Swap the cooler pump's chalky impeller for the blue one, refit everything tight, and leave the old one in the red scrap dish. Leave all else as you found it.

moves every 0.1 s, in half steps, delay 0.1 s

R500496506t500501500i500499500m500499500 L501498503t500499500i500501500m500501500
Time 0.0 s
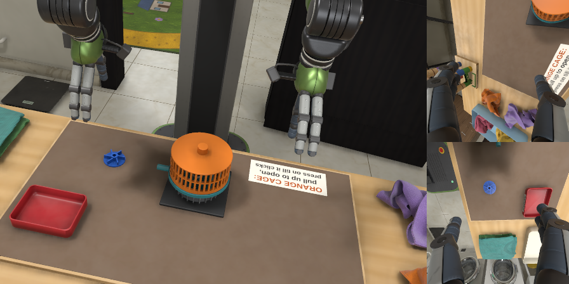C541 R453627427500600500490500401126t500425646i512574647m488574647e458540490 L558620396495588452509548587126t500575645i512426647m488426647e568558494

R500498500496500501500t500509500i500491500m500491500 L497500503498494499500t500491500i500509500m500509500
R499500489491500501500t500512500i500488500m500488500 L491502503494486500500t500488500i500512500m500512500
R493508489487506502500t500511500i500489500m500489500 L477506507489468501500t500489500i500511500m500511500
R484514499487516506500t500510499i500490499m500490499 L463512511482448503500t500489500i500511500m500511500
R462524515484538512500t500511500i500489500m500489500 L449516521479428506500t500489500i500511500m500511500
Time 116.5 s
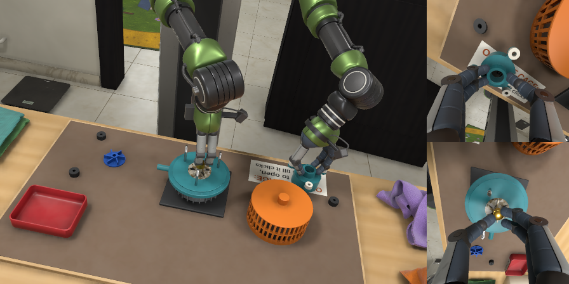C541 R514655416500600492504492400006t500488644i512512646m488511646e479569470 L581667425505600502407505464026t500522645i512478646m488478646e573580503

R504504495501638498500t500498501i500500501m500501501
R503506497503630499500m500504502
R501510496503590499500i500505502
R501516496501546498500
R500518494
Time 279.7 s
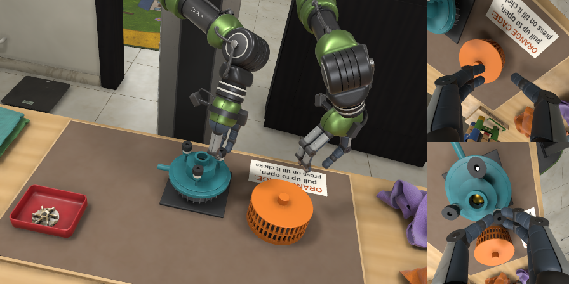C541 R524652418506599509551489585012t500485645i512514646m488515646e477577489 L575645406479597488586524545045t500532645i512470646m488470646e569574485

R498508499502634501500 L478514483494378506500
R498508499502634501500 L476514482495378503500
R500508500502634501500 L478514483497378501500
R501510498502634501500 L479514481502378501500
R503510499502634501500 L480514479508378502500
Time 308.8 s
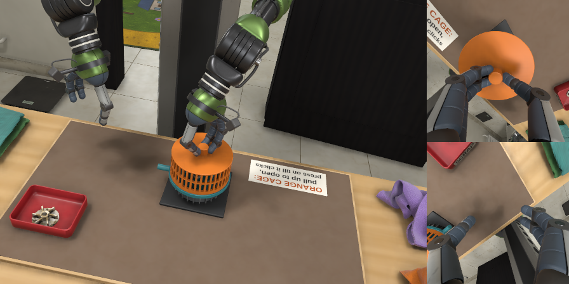C541 R449642434491599508428488568079t500451645i512547646m488547647e459582520 L513648414502600502424503435012t500514643i512484645m488484645e557578498

L504508499
L503502499
L503498499
L503496499
hold
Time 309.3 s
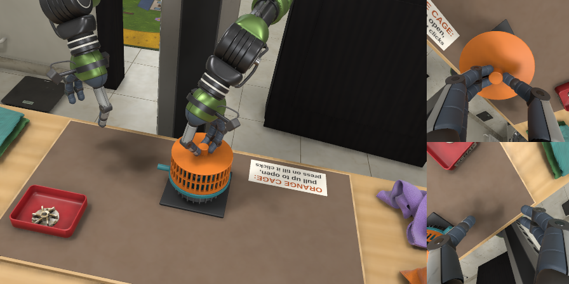C541 R449642433491599508428488568079t500451645i512547646m488547647e459582520 L513648414503600503424504435013t500514644i512485646m488485646e557579499

hold
L501498496
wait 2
Lt500485494i500512496m500511496
Lt500499500i500501500m500501500
Lt500501500i500499500m500499500
L501498496t500502500i500498500m500498500
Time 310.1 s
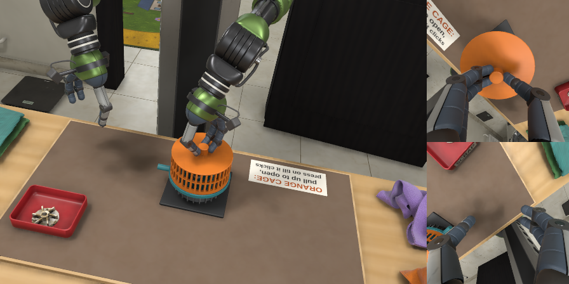C541 R449642433491599508428488568079t500451645i512547646m488547647e459582520 L513647414503600503424504435016t500517645i512484647m488484646e557579499

L501490496t500503499i500497499m500497499
L505482497t500508500i500492500m500492500
L520472496t500518501i500483500m500482500
L544468493t500524501i500476500m500476500
L580478492503500499500t500523501i500477500m500477500
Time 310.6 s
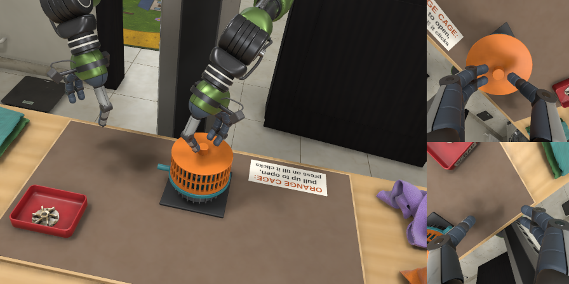C541 R449642433491599508428488568079t500451645i512547646m488547647e459582520 L516642414503600502424503435040t500529645i512472647m488472647e558579500

L612492492503500497500t500515500
L633502490
L642506489503500497500
L642508489504500495500
L642510491504500495500i500499500
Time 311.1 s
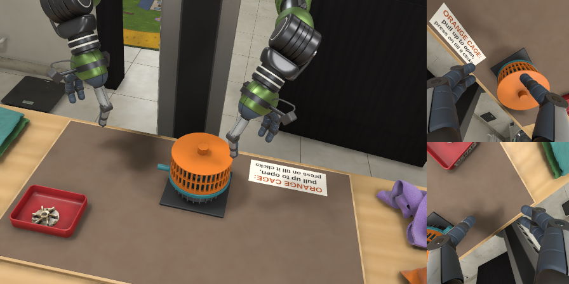C541 R449642433491599508428488568079t500451645i512547646m488547647e459582520 L542640413504600504424505435078t500548646i512453647m488453646e564580503

L640512488504500493500
L638512490504500493500
L625510490504500493500
L606510490504500495500
L578508492503500497500
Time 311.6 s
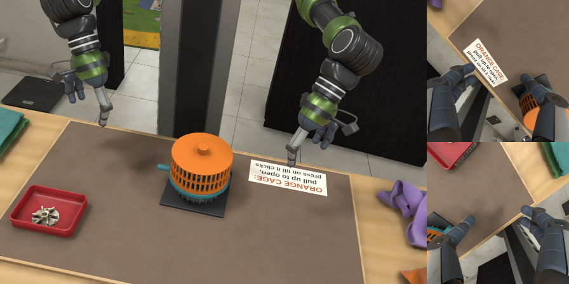C541 R449642433491599508428488568079t500451645i512547646m488547647e459582520 L572641412508599507425510435078t500548646i512453647m488453646e570579500

L551508493
L527506494
L510506495501500498500
hold
hold
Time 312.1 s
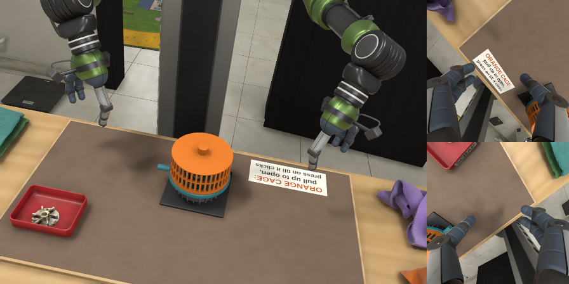C541 R449642433491599508428488568079t500451645i512547646m488547647e459582520 L581641411509599508425512435078t500548646i512453647m488453646e573579498

hold
hold
hold
hold
hold
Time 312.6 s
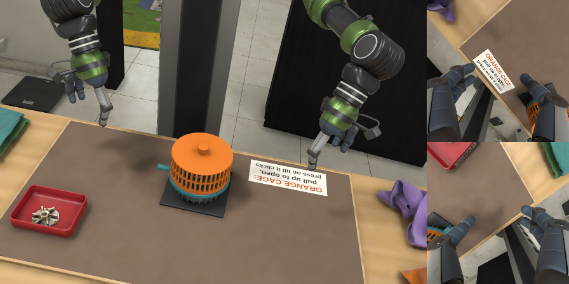C541 R449642433491599508428488568079t500451645i512547646m488547647e459582520 L581642411509599508425512435078t500548646i512453647m488453646e573579498

hold
hold
hold
hold
hold
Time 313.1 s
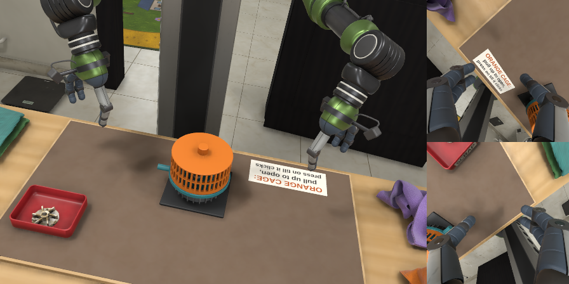C541 R449642433491599508428488568079t500451645i512547646m488547647e459582520 L581642411509599508425512435078t500548646i512453647m488453646e573579498

done
